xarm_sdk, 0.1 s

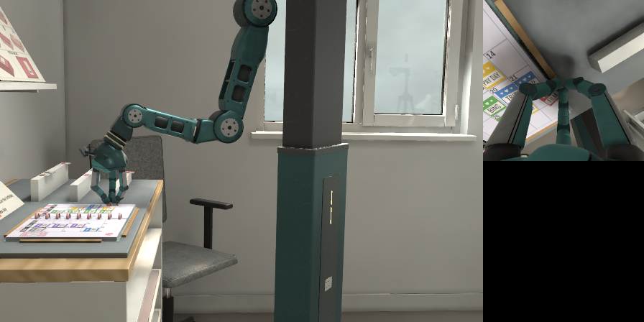R 360 294 895, 13 -16 -98, -41 -91 9, 7, tips 0 -12 153, 10 6 153, -11 6 153. Base. Camera -798 1478 1205, 52 -84 -12, -85 -53 2
arm.set_servo_cartesian([360.4, 293.8, 895.5, 174.5, -10.9, -23.4])
arm.set_gripper_position(40)
arm.move_thumb(0.0, -11.7, 152.6)
arm.move_index(9.7, 5.6, 152.5)
arm.move_middle(-10.7, 6.2, 152.8)
base.move(0.0, 0.0, 0.0)

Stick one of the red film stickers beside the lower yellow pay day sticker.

arm.set_servo_cartesian([365.5, 291.3, 895.4, 174.5, -10.9, -23.4])
arm.set_gripper_position(57)
arm.move_thumb(0.0, -11.9, 152.7)
arm.move_index(9.9, 5.7, 152.6)
arm.move_middle(-14.5, 7.9, 154.6)
